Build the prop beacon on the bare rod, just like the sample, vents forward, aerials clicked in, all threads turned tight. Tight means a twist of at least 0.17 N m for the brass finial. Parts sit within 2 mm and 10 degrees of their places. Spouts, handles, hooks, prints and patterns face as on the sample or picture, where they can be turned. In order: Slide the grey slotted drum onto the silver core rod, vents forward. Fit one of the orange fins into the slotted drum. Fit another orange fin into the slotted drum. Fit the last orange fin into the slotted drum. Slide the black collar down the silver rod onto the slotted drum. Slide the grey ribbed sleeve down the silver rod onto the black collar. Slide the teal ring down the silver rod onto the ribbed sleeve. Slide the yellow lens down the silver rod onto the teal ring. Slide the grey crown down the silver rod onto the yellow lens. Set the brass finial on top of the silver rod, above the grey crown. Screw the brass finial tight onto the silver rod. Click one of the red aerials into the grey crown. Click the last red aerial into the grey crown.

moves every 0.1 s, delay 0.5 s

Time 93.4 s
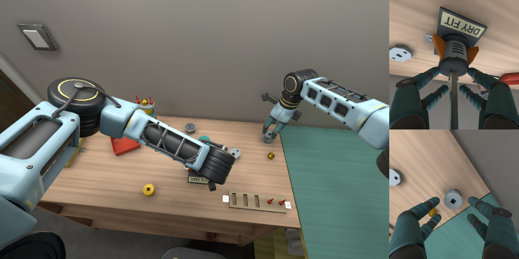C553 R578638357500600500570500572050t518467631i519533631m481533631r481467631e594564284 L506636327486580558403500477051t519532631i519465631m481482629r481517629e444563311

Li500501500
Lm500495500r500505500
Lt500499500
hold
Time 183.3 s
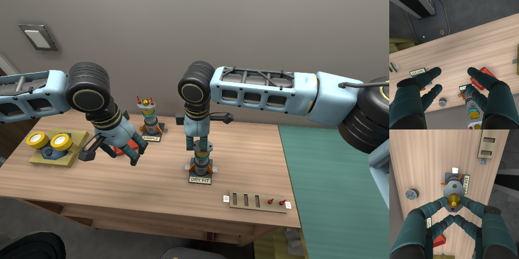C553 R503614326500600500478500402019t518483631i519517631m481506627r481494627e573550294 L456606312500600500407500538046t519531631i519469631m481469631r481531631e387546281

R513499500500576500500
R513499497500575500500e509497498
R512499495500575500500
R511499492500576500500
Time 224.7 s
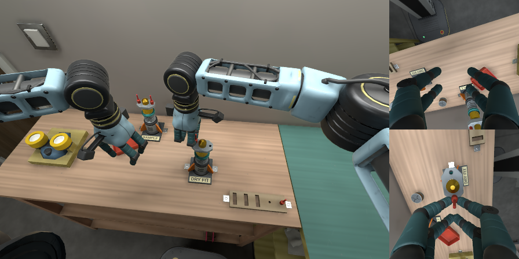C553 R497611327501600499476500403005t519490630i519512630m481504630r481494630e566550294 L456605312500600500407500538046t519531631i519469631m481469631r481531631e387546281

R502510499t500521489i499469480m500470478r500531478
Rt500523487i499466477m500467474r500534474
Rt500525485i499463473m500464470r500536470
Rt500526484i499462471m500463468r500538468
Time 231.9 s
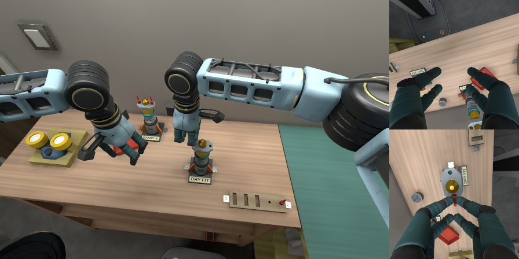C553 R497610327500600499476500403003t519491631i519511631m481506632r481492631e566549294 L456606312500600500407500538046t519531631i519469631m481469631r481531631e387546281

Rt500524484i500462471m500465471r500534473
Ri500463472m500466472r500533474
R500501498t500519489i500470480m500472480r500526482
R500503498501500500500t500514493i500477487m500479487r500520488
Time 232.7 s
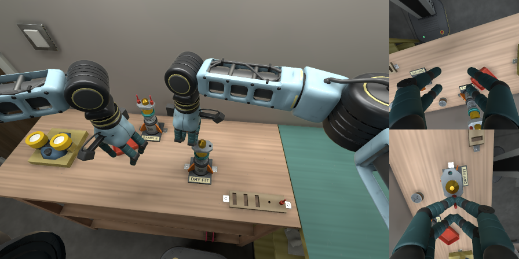C553 R498610327501600499476500403000t519498629i519505629m481504630r481494630e566549294 L456606312500600500407500538046t519531631i519469631m481469631r481531631e386546281

R499511499t499515492i500473483m500474483r500525484
Ri500471482m500473482r500526483
Rt500515492i500470481m500472481r500527482
Rt500516491i500469479m500471479r500528481
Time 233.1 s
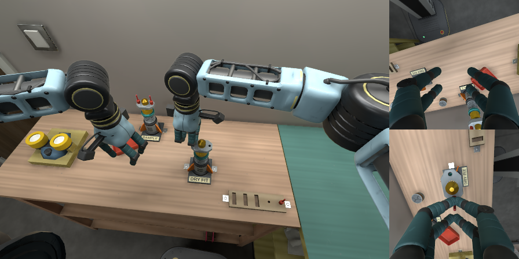C553 R497610327501600501476501403000t519498629i519507630m481504630r481494630e566549295 L456606312500600500407500538046t519531631i519469631m481469631r481531631e386546281

Ri500468478m500470478r500529480
Rt499517490i500467477m500469477r500530479
R498510498t499518490i500466476m500468476r500531478
R498512498i500466475m500468475r500532477
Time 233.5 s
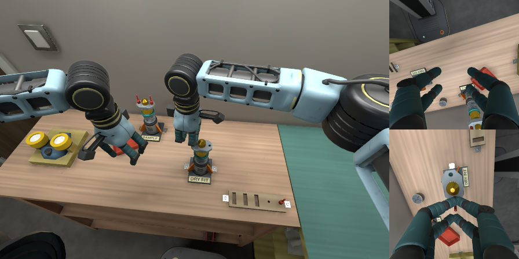C553 R498611327501600501476501403000t519499628i519508631m481504630r481494630e565550295 L456606312500600500407500538046t519531631i519469631m481469631r481531631e386547282

R498513498t500519489i500465474m500467474r500532476
Ri500464473m500466473r500533475
Rt500520488i500463472m500465472r500534474
Rt499520487i500462470m500465470r500535472
Rt499521486m500464469r500535471
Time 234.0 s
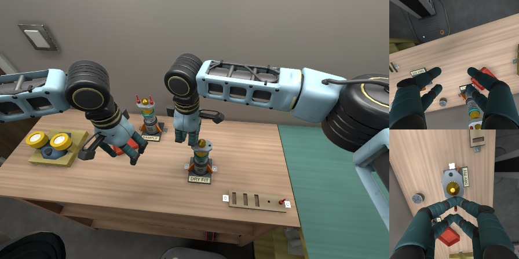C553 R498611328502600501476501403000t519499627i519508631m481504630r481494630e565550295 L456606312500600500407500538046t519531631i519469631m481469631r481531631e386546282

Ri500461468m500463468r500536470
Rt500522486i500460467m500463467r500537469
R497511498
R497508498
R497505498
R497501498
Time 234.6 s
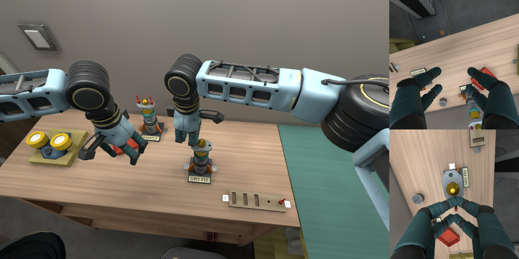C553 R498611328502600501476501403000t519499627i519508631m481504630r481495630e565550295 L456606312500600500407500538046t519531631i519469631m481469631r481531631e386546282

R497499498
R497496498
R498496499
R498496499t499524484
hold
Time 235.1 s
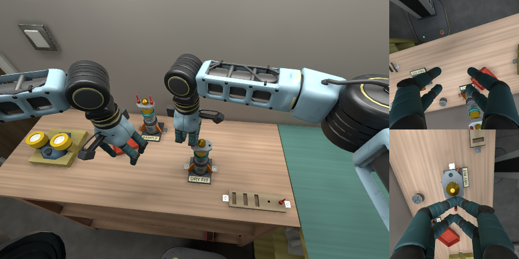C553 R498611327502600500476501403000t519499627i519508631m481504630r481495630e565550295 L456606312500600500407500538046t519531631i519469631m481469631r481531631e386546281

hold
hold
R500499499500500500500
hold
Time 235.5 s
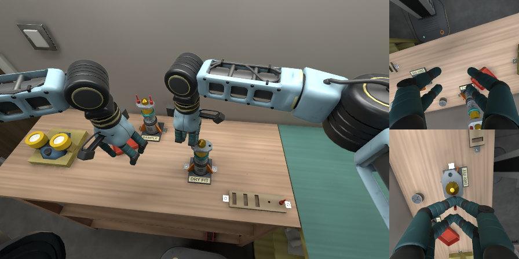C553 R498610326501600500476500403000t519499628i519507631m481504630r481495630e566550294 L456605312500600500407500538046t519531631i519469631m481469631r481531631e386546280

hold
R499499499
R500499499
hold
Rt499523483i500461467r500536469
R500499499t499522483i500462467m500464467r500535469
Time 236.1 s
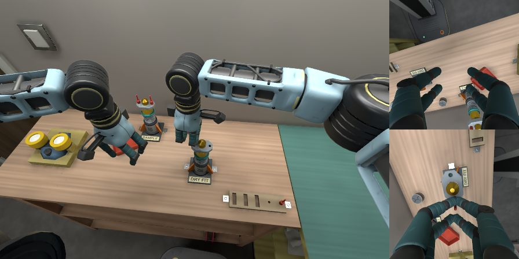C553 R498610326501600500476500403000t519499628i519507631m481504630r481495630e567550294 L456606312500600500407500538046t519531631i519469631m481469631r481531631e386546280

Ri500463467
R499498499t500518486i500467472m500469472r500531473
R497497499t500503495i500483487m500486487r500515488
R497496499t500486502i500506499m500509499r500492500
Rt499479504i500517502m500518502r500483502
Rt499480504i500519504m500517503r500483503
Rt500490502i500512503m500511503r500489503
Rt500498501i500504501m500504501r500497501
Rt500502500i500499500m500500501
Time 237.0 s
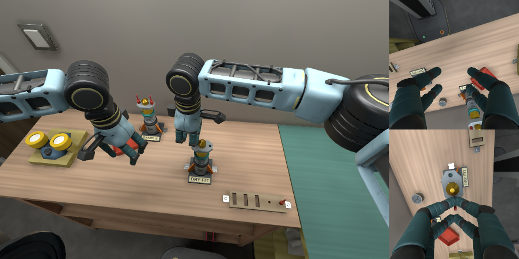C553 R498610326501600500476500403000t519497626i519506628m481505628r481494628e566550294 L456606312500600500407500538046t519531631i519469631m481469631r481531631e386546281

Rt500503500i500498500m500499500r500502500
Ri500497500
Rt500502500m500499500
Rm500498500r500501500
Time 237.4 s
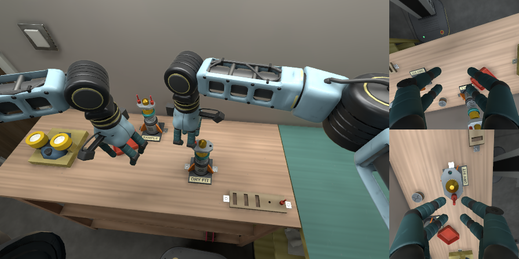C553 R498609327501600500476500403029t519477631i519523632m481521631r481478631e567549294 L456606312500600500407500538046t519531631i519469631m481469631r481531631e387546281

R502498498r500501500
R508492496i500499500
R517484494500501501500
R530477491500505501500t500501501i500499500m500499500r500501501
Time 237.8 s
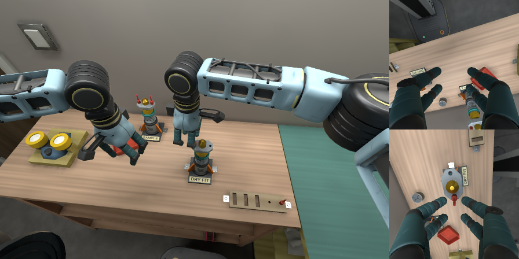C553 R498609327501600500476500403023t519480631i519520632m481520631r481480631e567549294 L456606312500600500407500538046t519531631i519469631m481469631r481531631e387546281

R541476487500510501500r500501501
R550489483500520500500t500501500r500501500
R555507479500529500500e552501483
R557521478499536500500e552504479
R558528477499539500500e551507475
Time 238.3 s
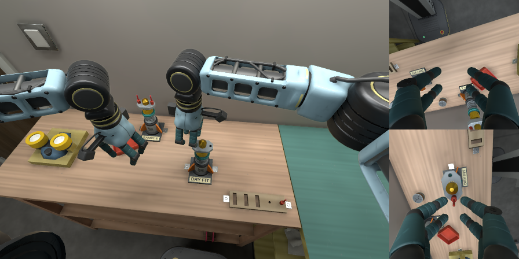C553 R501606326500600500475500403022t519481631i519519631m481519631r481481631e572548294 L456606312500600500407500538046t519531631i519469631m481469631r481531631e387546281

R558530477499540500500e550512471
R558531476499540500500e548514468
R559531475499539500500e545514463
R559531475499539500500e544513458
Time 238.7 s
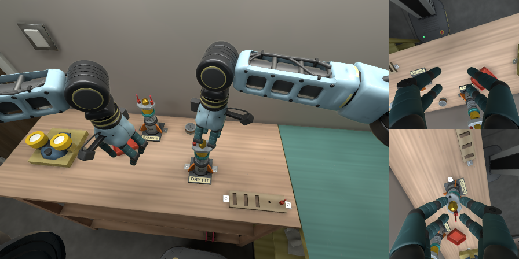C553 R519605320499600501448501414020t519482631i519518631m481518631r481482631e589547288 L456606312500600500407500538046t519531631i519469631m481469631r481531631e386546281

R559531474499539500500e540511455
R559530474499539500500
R559530473499538499500
R557530473500537499500
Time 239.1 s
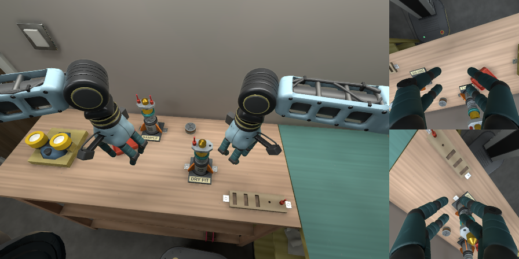C553 R536614313499600501419500442020t519482631i519518631m481518631r481482631e606551277 L456605312500600500407500538046t519531631i519469631m481469631r481531631e386546281

R548531477500532499500
R538531481500525499500
R524527488500516500500
R512522493
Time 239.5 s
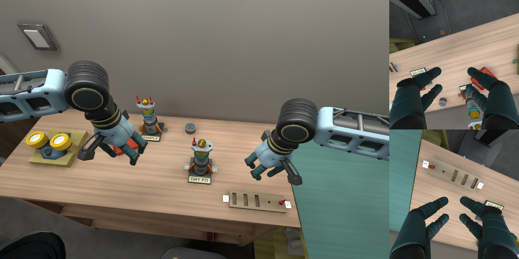C553 R558626304499600500401499490020t519482631i519518631m481518631r481482631e620555261 L456606312500600500407500538046t519531631i519469631m481469631r481531631e386546281

R504514498
hold
R500502499500500499500
hold
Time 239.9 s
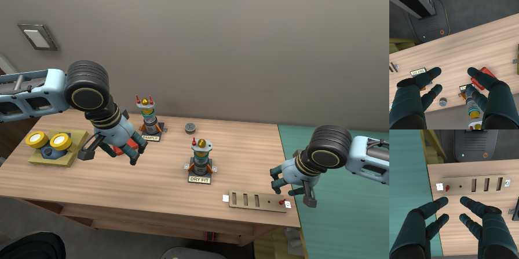C553 R572636298499600501402499522020t519482631i519518631m481518631r481482631e625557248 L456606312500600500407500538046t519531631i519469631m481469631r481531631e386546281

hold
hold
hold
hold
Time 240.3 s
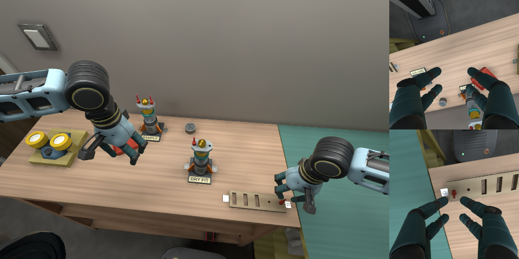C553 R573640297499600501403499524020t519482631i519518631m481518631r481482631e626558247 L456606312500600500407500538046t519531631i519469631m481469631r481531631e386546281

hold
R498500500
hold
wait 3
R500506499
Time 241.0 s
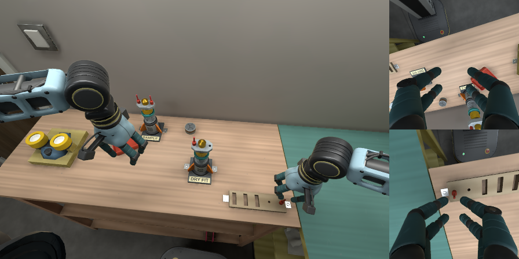C553 R573640297500600501403500524020t519482631i519518631m481518631r481482631e626559247 L456606312500600500407500538046t519531631i519469631m481469631r481531631e386546281

R500514499
R500521500
R499523500
R500520500500500500500
R499515499
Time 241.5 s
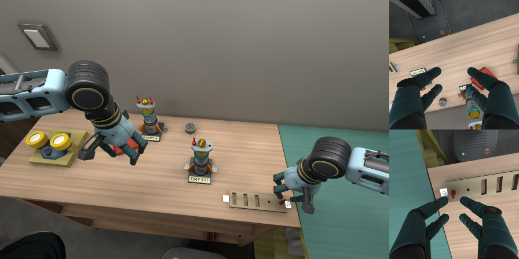C553 R573641297500600501403500524020t519482631i519518631m481518631r481482631e625559248 L456606312500600500407500538046t519531631i519469631m481469631r481531631e386546281

R500509499
hold
hold
hold
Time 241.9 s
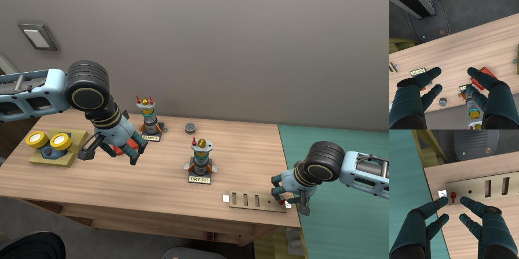C553 R573647297500600500403500524020t519482631i519518631m481518631r481482631e624561250 L456606312500600500407500538046t519531631i519469631m481469631r481531631e386546281

hold
hold
hold
R501499499
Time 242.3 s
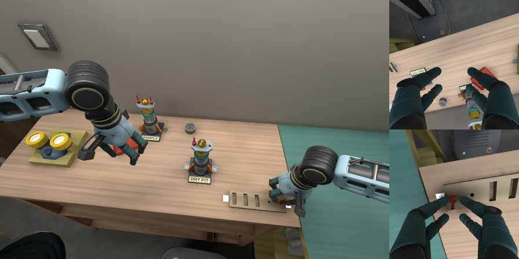C553 R573650297500600500403500524020t519482631i519518631m481518631r481482631e624562251 L456606312500600500407500538046t519531631i519469631m481469631r481531631e386546281

R502499498
hold
hold
hold
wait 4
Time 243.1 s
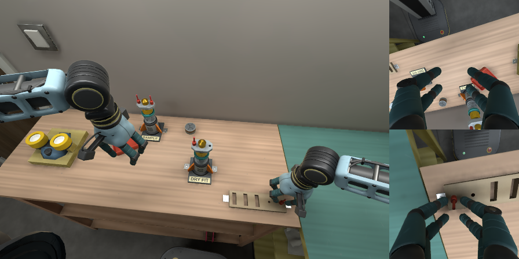C553 R573650297500600500403500524020t519482631i519518631m481518631r481482631e624562250 L456606312500600500407500538046t519531631i519469631m481469631r481531631e386546281

Rt500505500i500494500m500495500r500505500
hold
Rt500505500i500494500m500495500r500505500
Rt500505500i500494500m500495500r500505500
Rt500503500i500496500m500495500r500505500
Rt500499500i500499499m500495500r500505500
Rm500495500r500505500
Rm500495500r500505500
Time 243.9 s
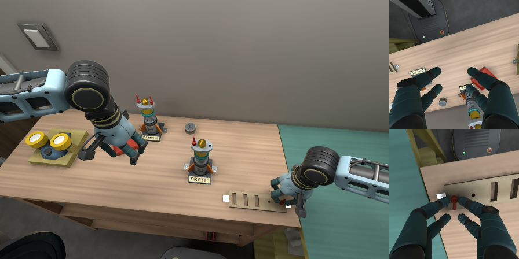C553 R573650297500600500403500524010t519487631i519513632m481513631r481487631e624562250 L456606312500600500407500538046t519531631i519469631m481469631r481531631e386546281

Rt500513495i500481492m500484492r500515492
Rt500524488i500466480m500470479r500529479
Rt500531481i500458468m500462467r500538467
Rt500529481
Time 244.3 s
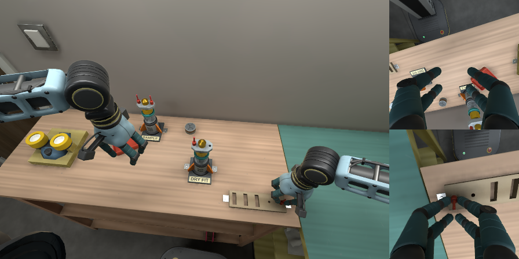C553 R573650297500600500403500524010t519486631i519513632m481508631r481492631e624562250 L456606312500600500407500538046t519531631i519469631m481469631r481531631e386546281

R500494499
R500483499t500528482i500458467e502492498
R493471503500504500500t500528483e501489502
R482462509500512500500e497489512
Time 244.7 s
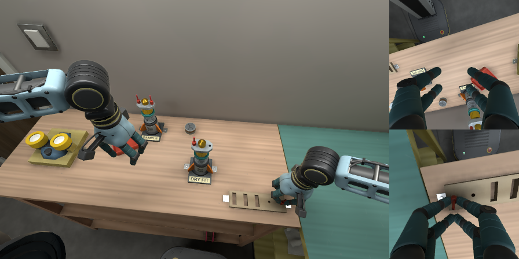C553 R573650297500600500403500524005t519489630i519510631m481505630r481495630e624562250 L456606312500600500407500538046t519531631i519469631m481469631r481531631e386546281

R469459516500520500500e490493525
R459461522500526500500e484495536
R453463525500530500500e477494544
R450465525500532500500
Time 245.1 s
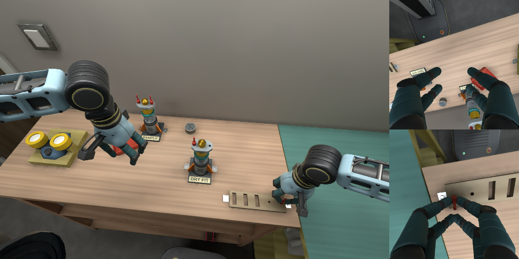C553 R573646297500600500403500525004t519490630i519511631m481505630r481495630e625560250 L456606312500600500407500538046t519531631i519469631m481469631r481531631e386546281

R450464525500532500500
R449464524501532500500
R449465523501532500500
R448465523501532500500
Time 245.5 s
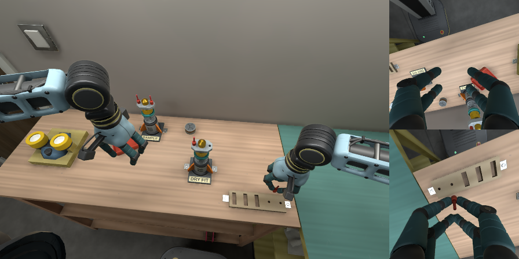C553 R561633304500600500413500550004t519490630i519511631m481505630r481495630e620558260 L456606312500600500407500538046t519531631i519469631m481469631r481531631e386546281

R449465523501532501500e456489536
R449465523501532501500e454485533
R452470521501530500500
R457478518501527500500
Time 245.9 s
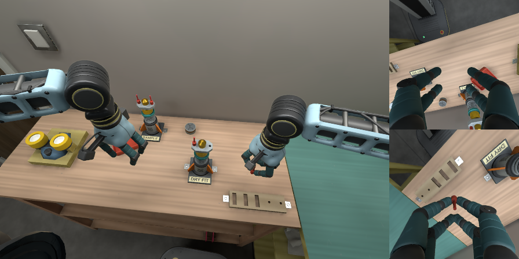C553 R542619314501600500442501581004t519490630i519511631m481505630r481495630e609556275 L456606312500600500407500538046t519531631i519469631m481469631r481531631e386546281

R467490513501520500500
R481502508501512501500
R492508503
R499508500500502501500
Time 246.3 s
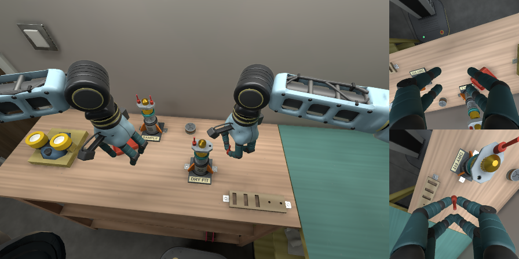C553 R525608322502600500475501597004t519490630i519511631m481505630r481495630e594551286 L456606312500600500407500538046t519531631i519469631m481469631r481531631e386546281

R501505499
hold
R501501499501500500500
hold
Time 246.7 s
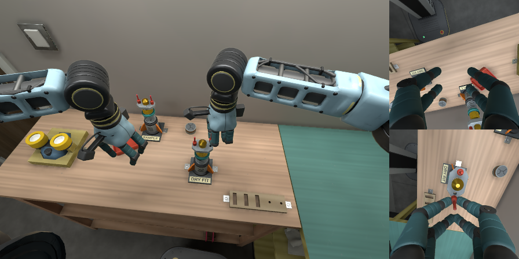C553 R518608325502600500489500599004t519490630i519511631m481505630r481495630e586551290 L456606312500600500407500538046t519531631i519469631m481469631r481531631e387546281

hold
R501499499
hold
hold
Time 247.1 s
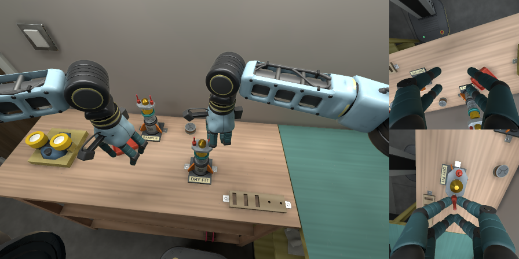C553 R518609325501600500490500599004t519490630i519511631m481505630r481495630e585552290 L456606312500600500407500538046t519531631i519469631m481469631r481531631e386546281

hold
hold
R502499498
hold
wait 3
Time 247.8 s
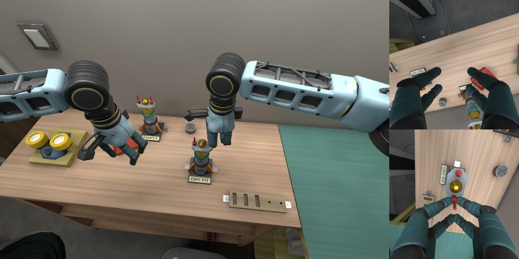C553 R518609325502600500490500599004t519490630i519511631m481505630r481495630e585552290 L456606312500600500407500538046t519531631i519469631m481469631r481531631e386546281

R501501499
R502503499
R502506498
R502507498
R501507498
R501507499
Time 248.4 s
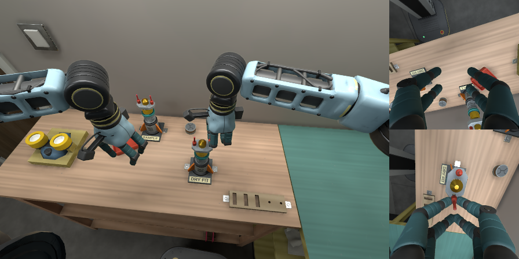C553 R518609325501600500490500599004t519490630i519511631m481505630r481495630e586552290 L456606312500600500407500538046t519531631i519469631m481469631r481531631e386546281

R501506499
R501506499
R501505498
hold
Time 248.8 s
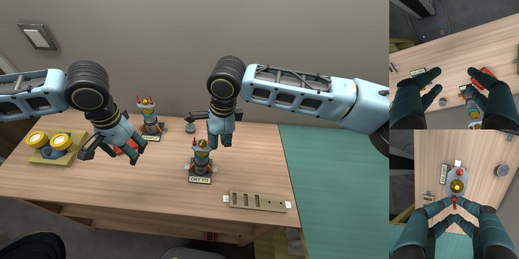C553 R518611325501600500490500599004t519490630i519511631m481505630r481495630e586553290 L456606312500600500407500538046t519531631i519469631m481469631r481531631e386546281

hold
R501500499
hold
hold
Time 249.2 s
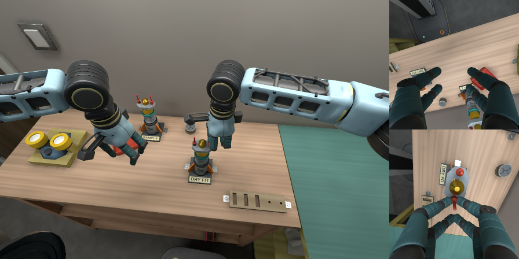C553 R518613325501600500490500599004t519490630i519511631m481505630r481495630e586554290 L456606312500600500407500538046t519531631i519469631m481469631r481531631e386546281

R501500499
hold
hold
R501502499
R501504498
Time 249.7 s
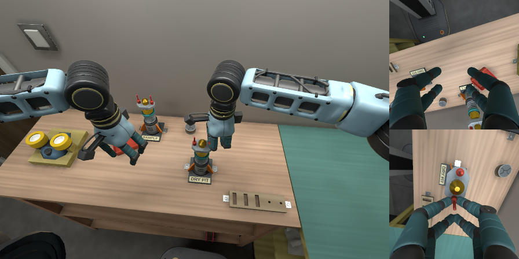C553 R518613325501600500490500599004t519490630i519511631m481505630r481495630e586554290 L456606312500600500407500538046t519531631i519469631m481469631r481531631e386546281

R501506498
R501508499t500527484i500458466
R501509499
R501510499
Rt500528483i500458467
R501509499499500499500
hold
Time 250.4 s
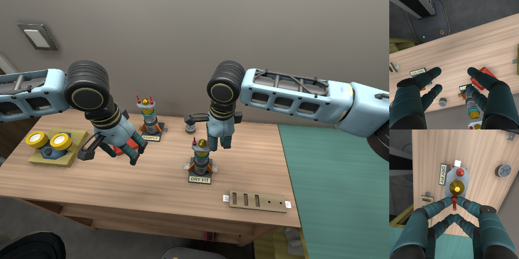C553 R518613325501600501490499599004t518490630i519511631m481505630r481495630e586554290 L456606312500600500407500538046t519531631i519469631m481469631r481531631e386546281

hold
R501505498
R501502498
R501499499
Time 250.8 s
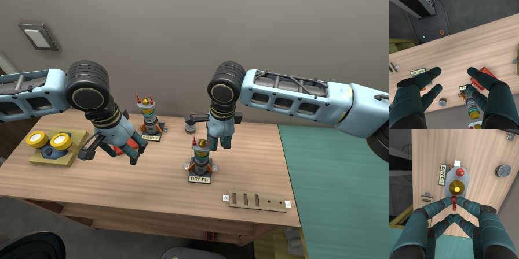C553 R518614326500600501490499599004t518490630i519510631m481505630r481495630e586554291 L456606312500600500407500538046t519531631i519469631m481469631r481531631e386546282

R501497499
R501497498
hold
hold
Rt500522488i500466477m500470478r500529478
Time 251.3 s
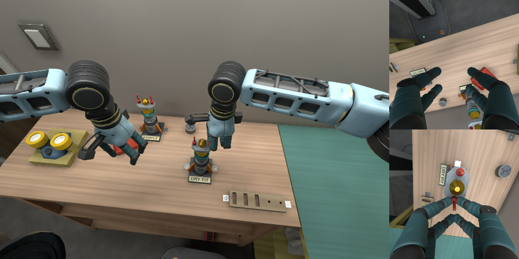C553 R518613325500600500490500599004t518490630i519510631m481505630r481495630e586554290 L456606312500600500407500538046t519531631i519469631m481469631r481531631e386546281

Rt500508496i500487494m500489494r500511494
R501497499t500499500i500501500m500501500r500499500
Rt500497500i500503500m500503500r500497500
Rt500495500i500504500m500505500r500496500
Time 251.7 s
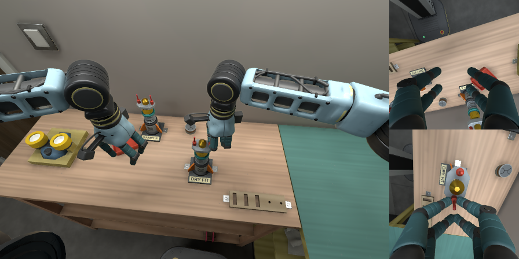C553 R519613325501600500490500599004t518490630i519511631m481505630r481495630e586554290 L456605312500600500407500538046t519531631i519469631m481469631r481531631e386546280

Rt500493500i500506499m500510500r500491500
Ri500504500r500491501
Rt500499501
Rm500503500r500496500
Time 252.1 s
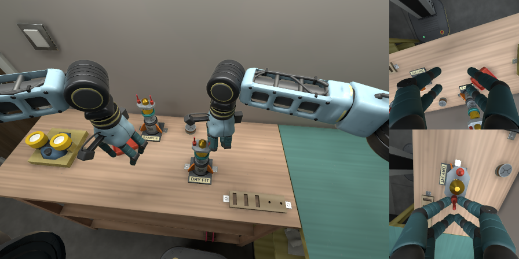C553 R519613325502600500490500599010t518487630i519513631m481507631r481493630e586554290 L456605312500600500407500538046t519531631i519469631m481469631r481531631e386546280

Rm500502500r500498500
hold
hold
R501489498t500489500i500510500m500511500r500489500
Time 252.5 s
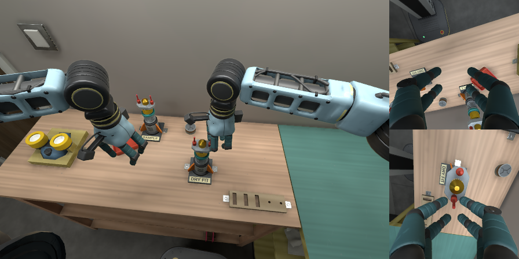C553 R519612325501600500490500599020t518482631i519518631m481516631r481484631e586554290 L456606312500600500407500538046t519531631i519469631m481469631r481531631e386546281

R502478497
R508463491
R518454484500500501500
R531453473m500501500e533479483
R541459464
R543467461
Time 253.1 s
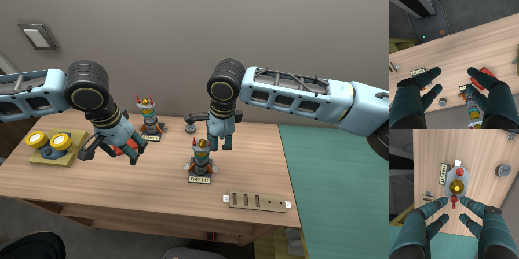C553 R519611325501600500490500599029t518477631i519522631m481522631r481478631e586552290 L456606312500600500407500538046t519531631i519469631m481469631r481531631e386546281

R538474465499500500500
R528482474
R519488482
R511493490
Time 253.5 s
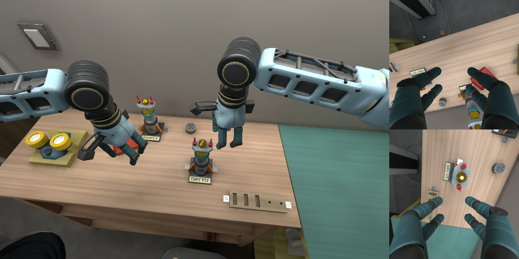C553 R525596319500600501490499599040t518472631i519528631m481528631r481472631e596546285 L456606312500600500407500538046t519531631i519469631m481469631r481531631e387546280

R505496494
hold
hold
hold
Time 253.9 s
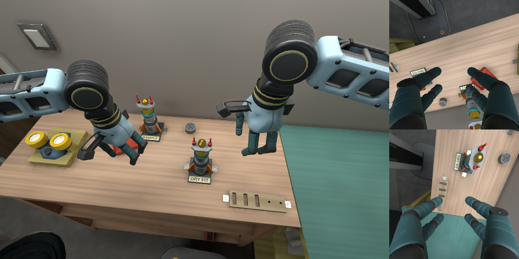C553 R537588308500600501489499599040t518472631i519528631m481528631r481472631e606544277 L456605312500600500407500538046t519531631i519469631m481469631r481531631e386546281

hold
hold
hold
hold
